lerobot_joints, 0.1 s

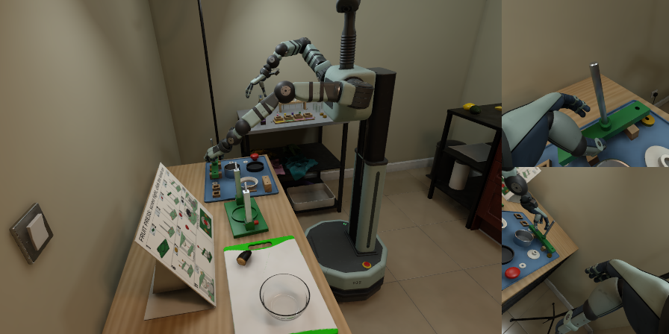R joints 157 59 44 127 54 -2 -32, 465 -234 1157, 6 10 -99, 98 17 8, 81, tips 13 -10 103, 18 89 104, 3 90 105, -11 90 102. L joints 101 -8 -19 55 -34 5 42, 700 88 943, 5 -55 -83, -100 -8 0, 50, tips 12 -8 104, 20 -70 105, 5 -71 105, -8 -34 56. Torso joints 797. Base. Camera 542 1376 1529, -1 -89 -45, -100 4 -7
{"right_j1.pos": 157.2, "right_j2.pos": 58.7, "right_j3.pos": 43.7, "right_j4.pos": 126.6, "right_j5.pos": 54.2, "right_j6.pos": -2.5, "right_j7.pos": -32.4, "right_grip.pos": 100, "right_thumb_x.pos": 12.5, "right_thumb_y.pos": -10.4, "right_thumb_z.pos": 103.3, "right_index_x.pos": 17.7, "right_index_y.pos": 89.0, "right_index_z.pos": 104.3, "right_middle_x.pos": 3.3, "right_middle_y.pos": 89.6, "right_middle_z.pos": 105.3, "right_ring_x.pos": -10.5, "right_ring_y.pos": 89.9, "right_ring_z.pos": 102.2, "left_j1.pos": 101.2, "left_j2.pos": -7.9, "left_j3.pos": -19.1, "left_j4.pos": 54.9, "left_j5.pos": -33.6, "left_j6.pos": 5.2, "left_j7.pos": 42.3, "left_grip.pos": 62, "left_thumb_x.pos": 12.4, "left_thumb_y.pos": -8.4, "left_thumb_z.pos": 104.2, "left_index_x.pos": 20.1, "left_index_y.pos": -70.4, "left_index_z.pos": 105.1, "left_middle_x.pos": 5.3, "left_middle_y.pos": -70.8, "left_middle_z.pos": 105.4, "left_ring_x.pos": -8.1, "left_ring_y.pos": -33.7, "left_ring_z.pos": 55.6, "t1.pos": 796.9, "forward.pos": 0.0, "left.pos": 0.0, "turn_left.pos": 0.0}

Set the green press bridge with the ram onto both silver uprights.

{"right_j1.pos": 157.4, "right_j2.pos": 58.9, "right_j3.pos": 43.7, "right_j4.pos": 126.8, "right_j5.pos": 54.3, "right_j6.pos": -2.5, "right_j7.pos": -32.3, "right_grip.pos": 100, "right_thumb_x.pos": 12.5, "right_thumb_y.pos": -10.3, "right_thumb_z.pos": 103.3, "right_index_x.pos": 17.8, "right_index_y.pos": 89.0, "right_index_z.pos": 104.3, "right_middle_x.pos": 3.3, "right_middle_y.pos": 89.6, "right_middle_z.pos": 105.3, "right_ring_x.pos": -10.6, "right_ring_y.pos": 89.9, "right_ring_z.pos": 102.2, "left_j1.pos": 99.2, "left_j2.pos": -7.3, "left_j3.pos": -19.1, "left_j4.pos": 49.5, "left_j5.pos": -34.1, "left_j6.pos": 1.7, "left_j7.pos": 42.7, "left_grip.pos": 62, "left_thumb_x.pos": 12.4, "left_thumb_y.pos": -8.2, "left_thumb_z.pos": 104.2, "left_index_x.pos": 20.1, "left_index_y.pos": -70.6, "left_index_z.pos": 105.1, "left_middle_x.pos": 5.2, "left_middle_y.pos": -70.9, "left_middle_z.pos": 105.4, "left_ring_x.pos": -8.1, "left_ring_y.pos": -33.7, "left_ring_z.pos": 55.5, "t1.pos": 796.9, "forward.pos": -0.1, "left.pos": 0.0, "turn_left.pos": 0.0}
